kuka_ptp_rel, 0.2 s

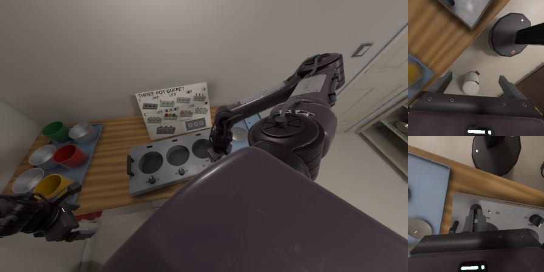R joints 62 90 -102 132 -58 -26 -39, 242 -325 127, 0 0 -100, 29 96 0, 7. L joints 110 41 -127 111 -62 5 -113, 436 192 214, 0 -1 -100, -100 -1 0, 110. Torso joints 921. Base. Head -49 55. Camera 103 -56 761, 37 -43 -82, -76 -65 0

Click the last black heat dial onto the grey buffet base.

R: PTP_REL {A1 1.40, A2 -5.37, A3 2.31, A4 -0.43, A5 -4.79, A6 0.54, A7 15.18}
R: GRIP(0.0)
L: PTP_REL {A1 0.05, A2 0.04, A3 0.02, A4 0.16, A5 -0.03, A6 -0.06, A7 0.10}
